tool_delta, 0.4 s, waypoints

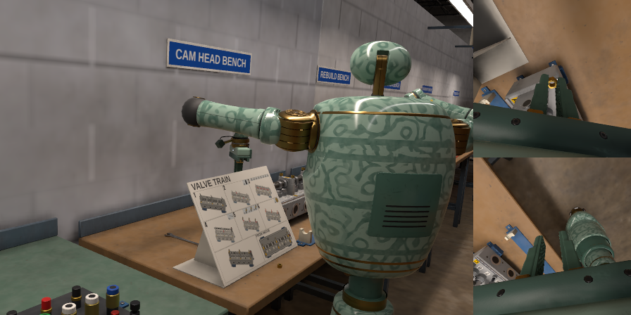R 695 217 1659, 0 100 0, 57 0 -82, 22. L 24 335 1569, 0 100 1, -28 -1 96, 12. Base. Camera 534, 1 16 99, 100 -6 0

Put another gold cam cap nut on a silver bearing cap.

R500500500 L436495486500500465488 B500500500
